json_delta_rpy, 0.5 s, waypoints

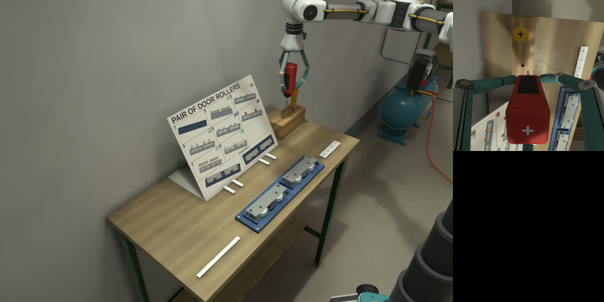R 513 -486 223, -1 1 -100, -58 81 1, 43, tips 0 -29 199, 25 13 199, -24 12 199. Base. Camera 490 732 801, 18 -78 -60, -98 -21 -1

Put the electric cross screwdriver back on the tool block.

{"arm": {"position": {"x": 9.6, "y": -16.4, "z": -6.0}, "rotation": {"roll": -0.5, "pitch": -0.2, "yaw": -0.2}, "grip": 0.17, "thumb": {"thumb_x": 1.0, "thumb_y": 18.0, "thumb_z": -4.2}, "index": {"index_x": -18.0, "index_y": -16.9, "index_z": -7.0}, "middle": {"middle_x": 14.2, "middle_y": -8.5, "middle_z": -4.7}}, "base": {"forward": 0.0, "left": -0.3, "turn_left": 0.0}}
